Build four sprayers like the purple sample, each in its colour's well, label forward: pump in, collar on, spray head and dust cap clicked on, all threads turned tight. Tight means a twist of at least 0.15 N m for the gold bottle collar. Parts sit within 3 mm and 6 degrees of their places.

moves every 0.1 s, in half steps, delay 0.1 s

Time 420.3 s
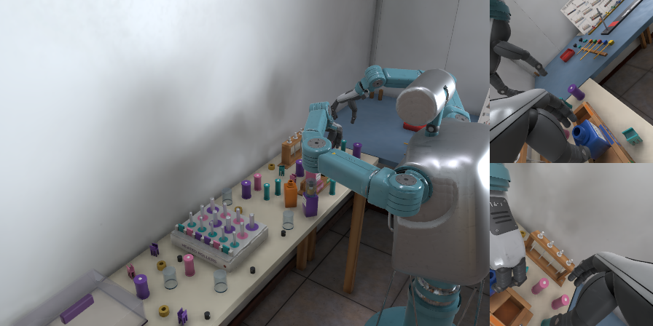C530 R596695674500600499419500559063t515508624i521586626m504586625e688659672 L582711644499600501440500420046t515485625i521423626m504423626e551670556

R438514417500484500500 L448478407e434490412
R433516410500480500500 L446486404
R432516408500476500500e417486495 L446486404
R432518408500474500500e417488490 L446486404t500499500
R432516408500472500500e415486484 L446486404
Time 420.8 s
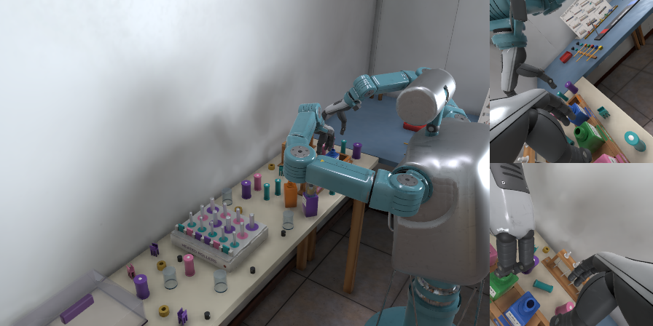C530 R581698653500600500411500546063t515508624i521586626m504586625e670655672 L568704621499600502440501420052t515487625i521419626m504420626e535666534

R431516407498470501500 L446486404497500499500
R432516408498470501500 L446488404
R430516409501472502500 L446486404e486500403
R432516408501472502500 L448486403e494498403
R432516408498472501500 L446486404e500502409
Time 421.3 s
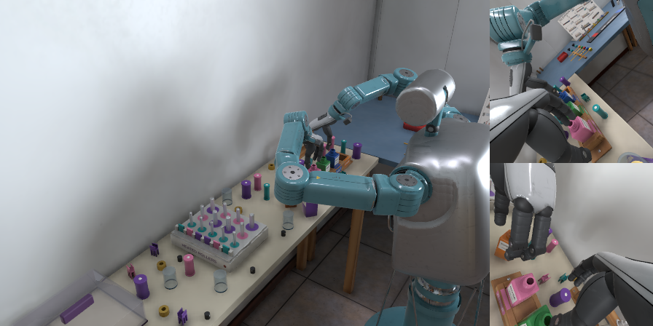C530 R562703629500600500402500521063t515508624i521586626m504586625e647654666 L554700595499600501440500420052t515486625i521419626m504420626e528667508

R433516410498472501500 L447488406e505504410
R432518408500476500500 L447488406e510504414
R433516410501478502500 L446486404497500499500e515502418
R439514418501482502500 L447486406e518504426
R446512430498486501500 L450486411e521502433
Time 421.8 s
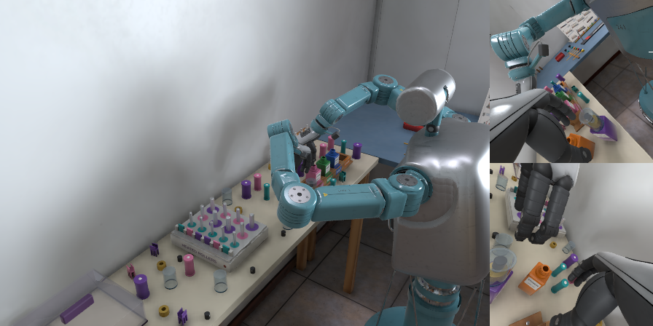C530 R545707604501600500400501497063t515508624i521586626m504586625e625656652 L540697569500600501440500420052t515486625i521419626m504420626e530668484

R464508452498492501500 L461490430499500498500e520500446
R480504473 L472494451
R492502491501498502500 L487498477
L496500493
R500500500
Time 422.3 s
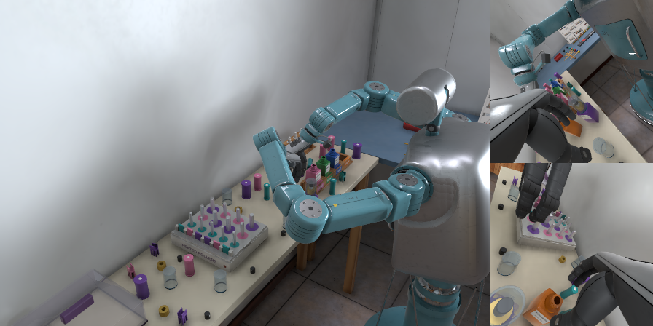C530 R536709593500600500400500490063t515508624i521586626m504586625e616658643 L531694553500600500440501420052t515486625i521419626m504420626e534668471

hold
R500504500
R500522500
R500544500
R502558499
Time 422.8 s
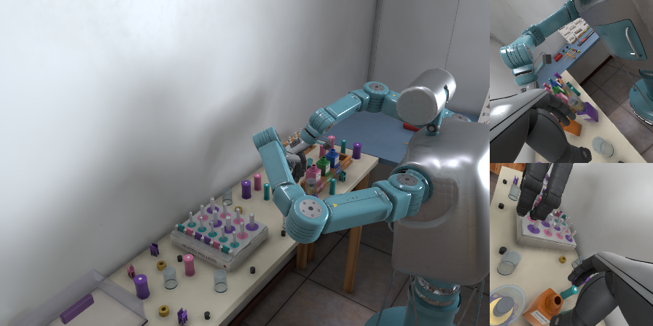C530 R536711593500600500401500490063t515508624i521586626m504586625e616659643 L531694553500600500440500420052t515486625i521419626m504420626e534668472

R501562497
R499554498
R500542500e497518499
R500524500e501506502
hold
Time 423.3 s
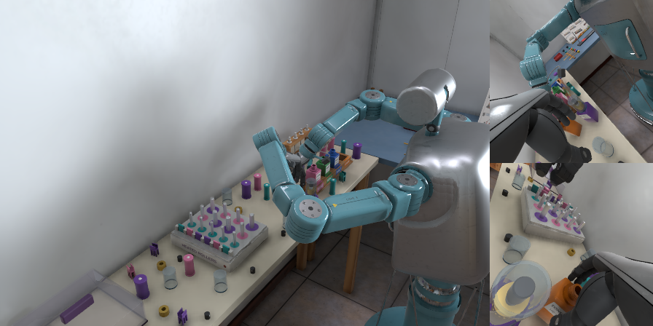C530 R536725592500600500401500490063t515508624i521586626m504586625e615667643 L531694553500600500440500420052t515486625i521419626m504420626e534668472

R500500500
hold
Rt501504500i500498500m500497500
Rt501506500i500496500m500495500
hold
Rt500505500i500496500m500495500
Rt500504500i500495500m500495500
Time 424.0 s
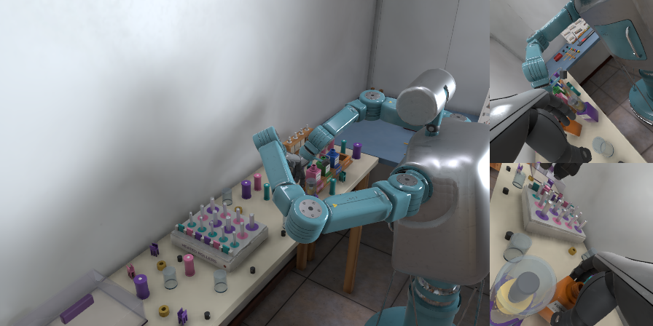C530 R536726592500600500401500490055t515513624i521583626m504582625e615667643 L531694553500600500440500420052t515486625i521419626m504420626e534668472

Rt500504500i500495500m500495500
Rt500504500i500495500m500495500
Rt500504500i500494500m500495500
Rt500504500i500494500m500495500
Rt500499500i500494500m501500500
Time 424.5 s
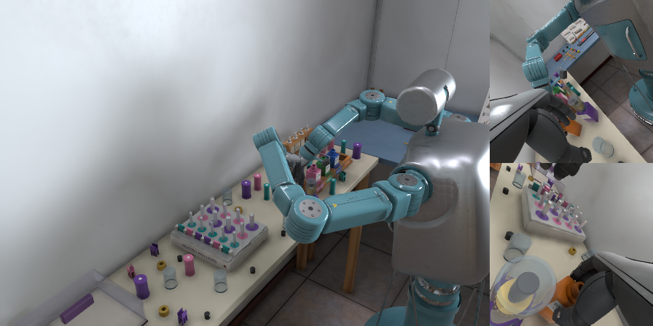C530 R536726592500600500401500490043t515518624i521576626m504575625e615667643 L531694553500600500440500420052t515486625i521419626m504420626e534668472

Rt500504499i500497499m500499499
Rt500513498i500494498m500497499
Rt501521495i500490497m500494498
Rt502520496i500489498
R500496500t502520496i500487498m500492499
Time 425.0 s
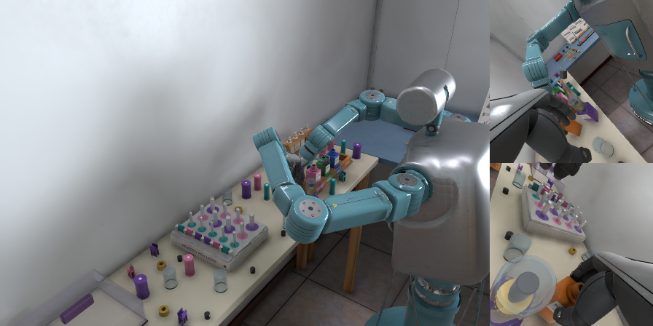C530 R536726592500600500401500490039t515519624i521573625m504574625e615667643 L531694553500600500440500420052t515486625i521419626m504420626e534668472

R500470500m500492498
R500438500
R501410502
R503398505e513444501
R515398519499504498500e521446510
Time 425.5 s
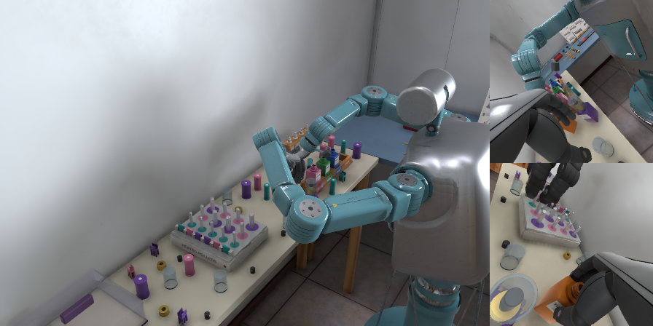C530 R536715593500600500401500490039t515519624i521573626m504573625e615661643 L531694553500600500440500420052t515486625i521419626m504420626e534668472

R529408536499508498500e534448523
R545432557496514498500
R557458572495520496500
R566480581496524493500
R566494586496528493500
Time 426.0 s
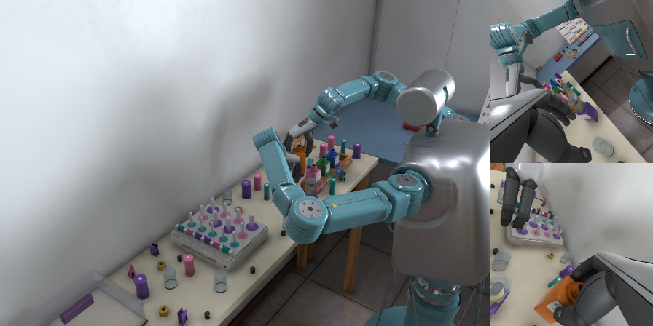C530 R545694604501600498400501500039t515519624i521573626m504573625e626650651 L531694553500600500440500420052t515486625i521419626m504420626e534669472

R567500587494530494500e576494550
R569500586494532494500
R571498585494532494500
R568500584494532494500
R566500586494532494500
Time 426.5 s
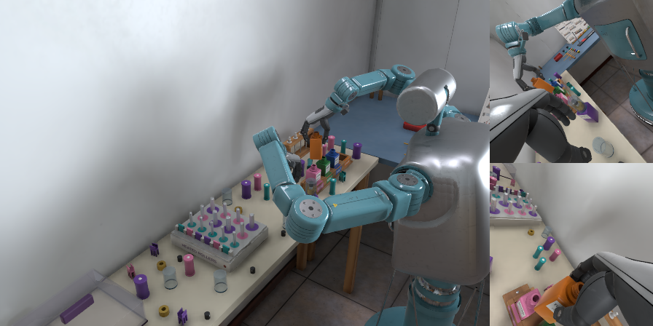C530 R563693626504600492404506527039t515519624i521573626m504573625e646650664 L531694553500600500440500420052t515486625i521419626m504420626e534668472

R568498584493532497500e583506527
R569498586493530497500e585508520
R569500586495526496500e581516518
R567510583496522498500e580522512
R564526578496518498500e578528509
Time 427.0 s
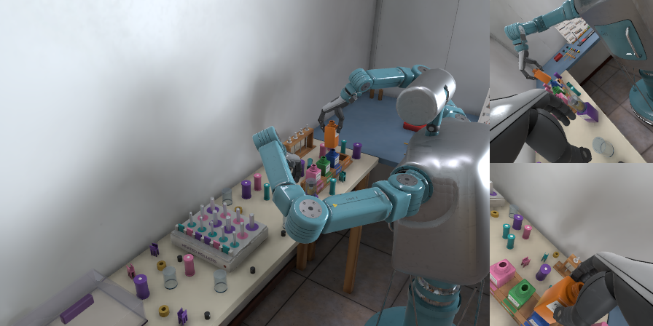C530 R582693649504599484415511552039t515519624i521573626m504573625e668653671 L531694553500600500440500420052t515486625i521419626m504420626e534668472

R552554564497512499500e568532505
R538578547e550538503
R520580527
R508566509
R503538501
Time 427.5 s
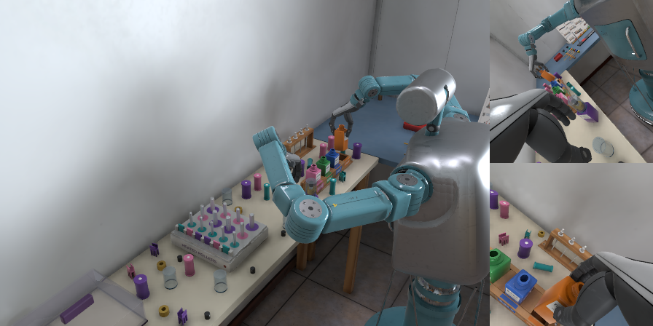C530 R593708664502598482420513559039t515519624i521573626m504573625e684662673 L531694553500600500440500420052t515486625i521419626m504420626e534668472

R500514500
hold
hold
hold
R498504501
R498508501502500499500
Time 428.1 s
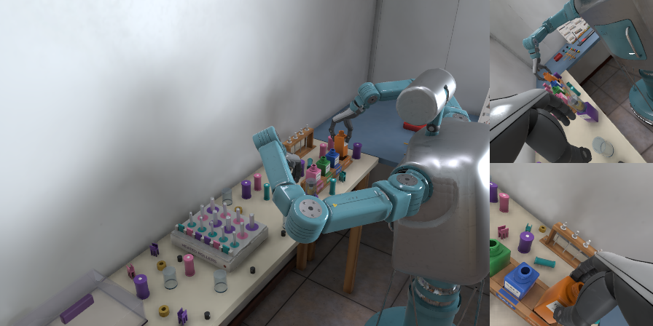C530 R594713664502598482420513559039t515519624i521573626m504573625e684664673 L531694553500600500440500420052t515486625i521419626m504420626e534668472

R498512501
R499510498
R499508503
R500504507
R499502510
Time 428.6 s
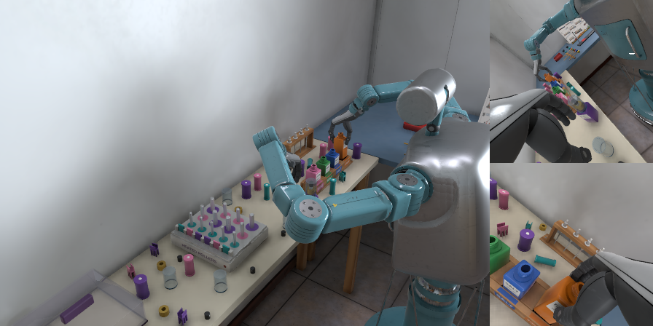C530 R593715665503598483420513559039t515519624i521573626m504573625e684665673 L531694553500600500440500420052t515486625i521419626m504420626e534668472

R498502508
R498504501504500502500
R501506494508500502500
R502510492511500502500
R499510491511500502500
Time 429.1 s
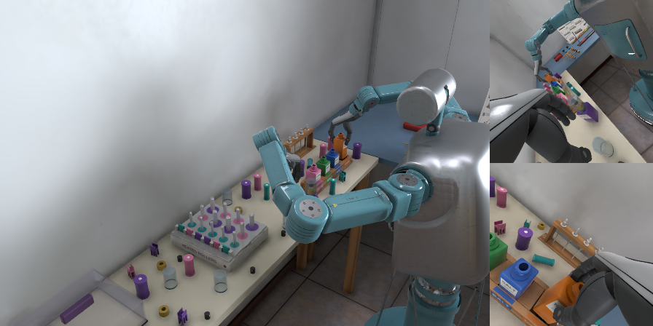C530 R593716665502599486420510559039t516519624i521573626m504573625e684665673 L531694553500600500440500420052t515486625i521419626m504420626e534668472

R500510493510500501500
R502510492510500501500
R500510493508500502500
R500510493508500502500
R501510494508500502500
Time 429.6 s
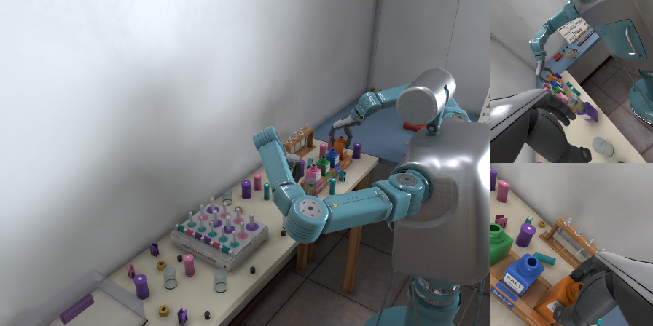C530 R594719663501600495420504560039t516519624i521573626m504573625e683666673 L531694553500600500440500420052t515486625i521419626m504420626e534668472

R501512494507500500500
R501512494507500500500
R501512494506500501500
R499510496
R500510500
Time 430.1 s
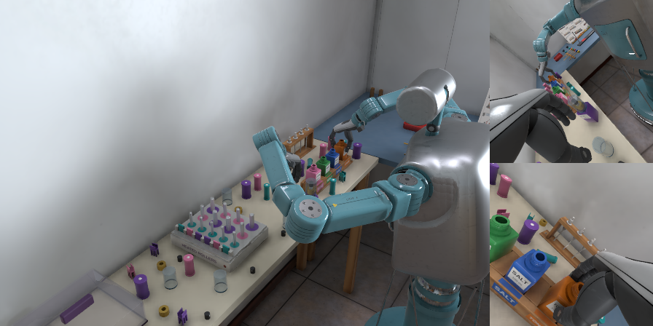C530 R594722662500600501420500560039t516519624i521573626m504573625e682667674 L531694553500600500440500420052t515486625i521419626m504420626e534668472

R500512500
R500510500
R500508500
hold
hold
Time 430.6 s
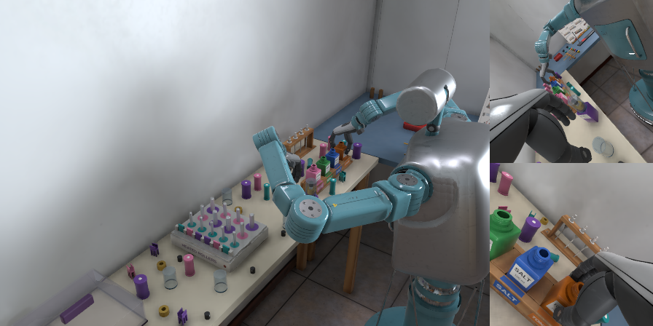C530 R594724662500600501420500560039t516519624i521573626m504573625e682668674 L531694553500600500440500420052t515486625i521419626m504420626e534668472

Rt501514498i499491498m501495499
Rt500504500i500497500m500499500
Rt500499500i500501500m500501500
R500496500t500499500i500502500m500502500
R500470500t500499500i500502500m500502500
R500436500t500498500i500502500m500502500e503472498
R500408500t500495500i500506500m500505500e505462497
R500398500e501458494
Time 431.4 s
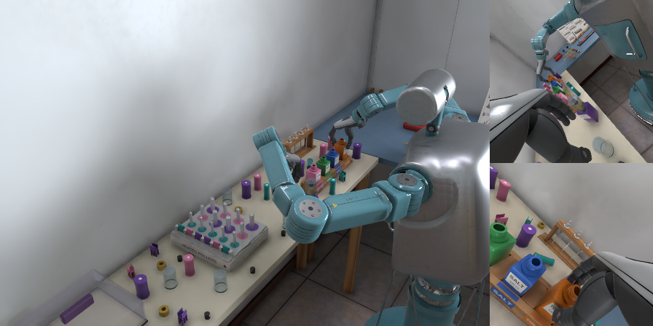C530 R594715662500600501420500560045t516516625i521576626m504576625e682666673 L531695553500600500440500420052t515486625i521419626m504420626e534668472

R500406500t500498500i500504500
R500428500497498499500
R498462501
R498486501
R500498500
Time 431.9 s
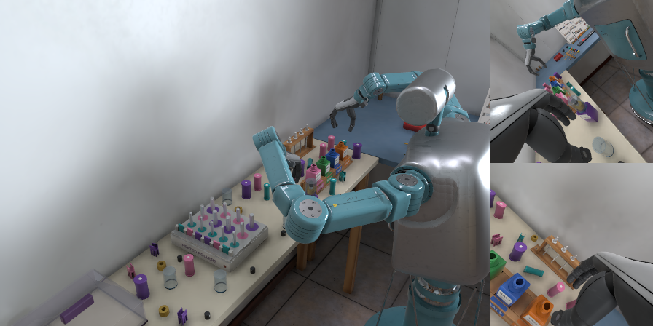C530 R594697662500600500420501559052t516513625i521581626m504580625e682658672 L531695553500600500440500420052t515486625i521419626m504420626e534668472

Rt499500500
hold
Rt499497500i499504500m500496498
Rt500490501i498512501m500479488
Rt500481500i496520499m501466469
Rt500478499i495519498m502470460
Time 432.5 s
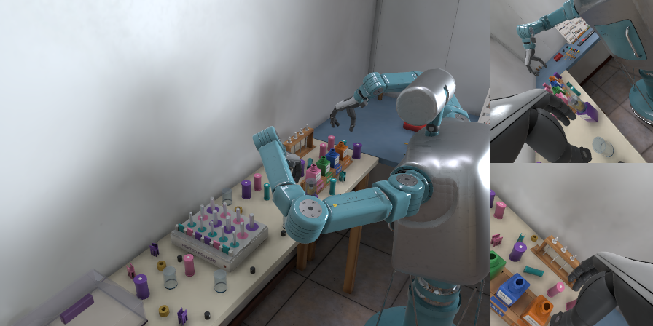C530 R594697662500600500420500559056t515507625i520589627m504567618e682658672 L531694553500600500440500420052t515486625i521419626m504420626e534668472

Ri496513497m502484466
Rt500492498
Rm500498493
Rm500500495
Rm500500495
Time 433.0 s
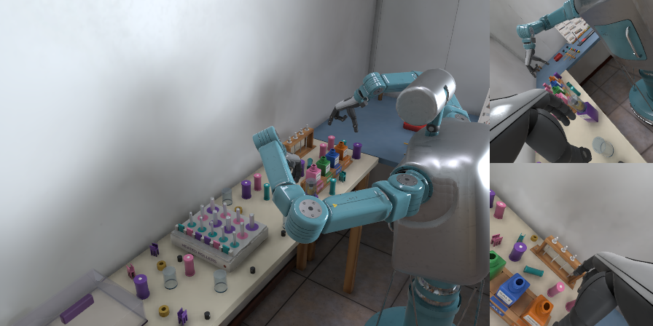C530 R594697662500600500420500559070t515489623i515605624m506543578e682658672 L531694553500600500440500420052t515486625i521419626m504420626e534668472

R487502502t500511502i500488502
R463504505500496500500t500516502i500483502
R435510510500492500500t500516501i500484501
R412512515500488500500t500511500i500488500
R401512517501484502500t500510500i500489500e422492494
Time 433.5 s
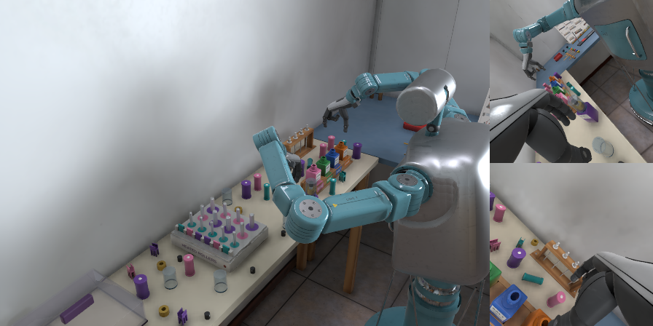C530 R584698663501600499417501556047t515504625i515588625m506543574e676657673 L531694553500600500440500420052t515486625i521419626m504420626e534668472

R397512518501480502500t500512500i500488500
R396512516501480502500t500512500i500488500
R396514516501480502500t500510500i500488500
R398514517501480502500t500509500i500495500
R403514516501484502500t500509500i500495500
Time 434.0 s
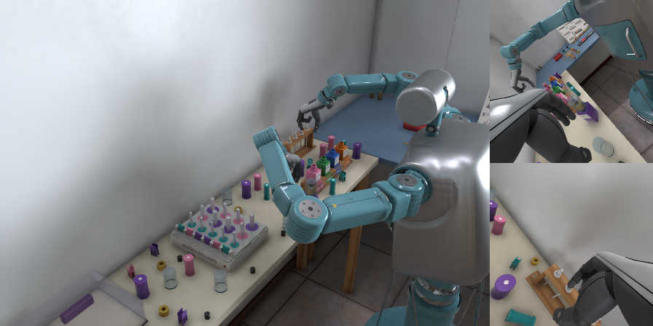C530 R557702668501600500409501541023t515519625i515571626m506543574e653658669 L531694553500600500440500420052t515486625i521419626m504420626e534669472

R420510513501488502500t500501499i500496499
R443506509501492502500t501506498i501488498m500500498
R468504507t500501500i500499500m500501500
R487502502t501508499i501495499m500501500
Rt500499501i499504501m500500502
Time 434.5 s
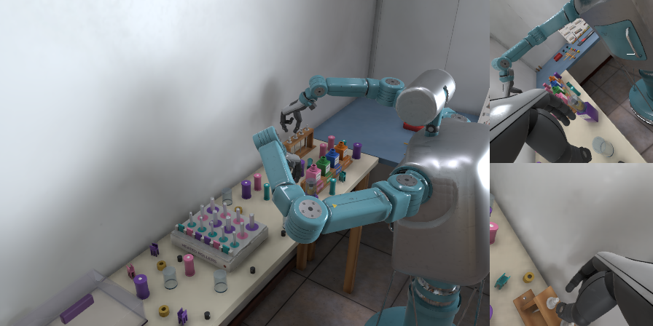C530 R541704670501600500406501534012t515526624i516564625m506543573e637661662 L531694553500600500440500420052t515486625i521419626m504420626e534669472

Rt500501500i500498500m500500501
Rt499498501i499503501
R501512502
R499532503e504508502
R499548503
R501548502
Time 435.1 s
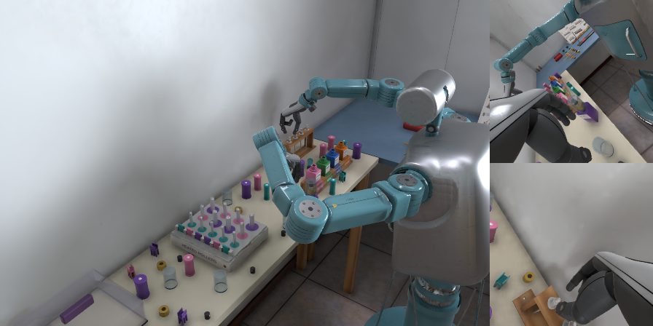C530 R541707671500600500406500534013t515527625i515566626m506544574e636662663 L531694553500600500440500420052t515486625i521419626m504420626e534669472

R500534500
R500516500
hold
hold
hold
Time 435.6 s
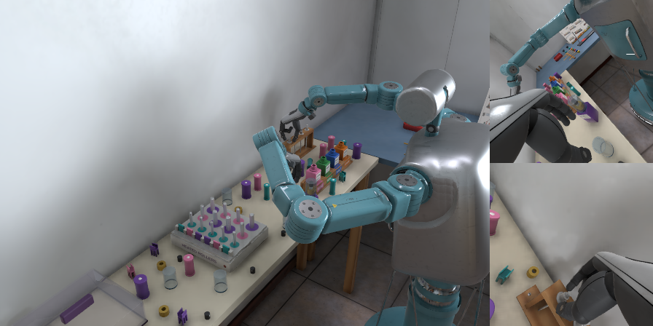C530 R541714671500600500406500534013t515527625i515566626m506544574e637666663 L531694553500600500440500420052t515486625i521419626m504420626e534669472

Rt500507500i500495500
hold
Rt500507500i500494500
Rt500506500i500494500
Rt500506500i501494500
Rt500504500i501494500
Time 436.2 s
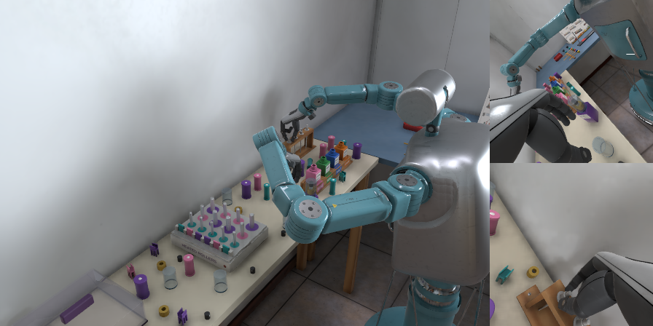C530 R541714671500600500406500534002t515535625i516560626m506544574e637666663 L531694553500600500440500420052t515486625i521419626m504420626e534669472

Rt501505498i501495498
Rt501510496i501490496m500500497
Rt501515494i502486494
Rt501514495i502487495m500500497
R500486500t501514495i502486495m500500497
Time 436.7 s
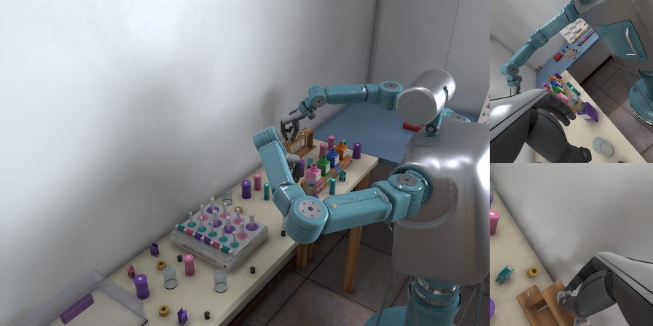C530 R541714671500600500406500534000t515536624i516558626m506544572e637666663 L531694553500600500440500420052t515486625i521419626m504420626e534669472

R500462500m500500497
R500440500m500500497
R500432500
R500432500m500500497
R499430498e495466489
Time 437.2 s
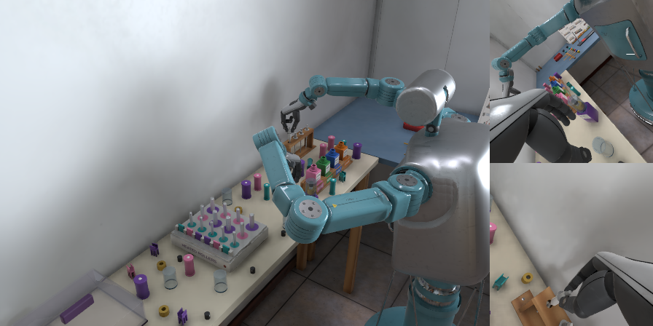C530 R541702671500600500406500534000t515537624i516558626m506544568e636661662 L531694553500600500440500420052t515486625i521419626m504420626e534669472

R504438485e502464492
R515450464500498500500t502513496m500500497e512470499
R524466438500496500500e523474506
R529476416500494500500e526474507
R533486401500490500500m500501498
